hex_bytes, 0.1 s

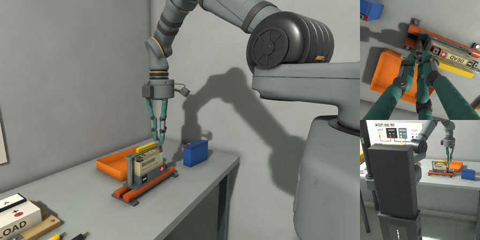R -68 220 720, 0 100 -1, 50 -1 -87, 15. Base. Camera 1167, 0 21 98, 100 -1 0

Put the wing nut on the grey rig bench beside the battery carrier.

83583F7A68007FD91CFF6800800800
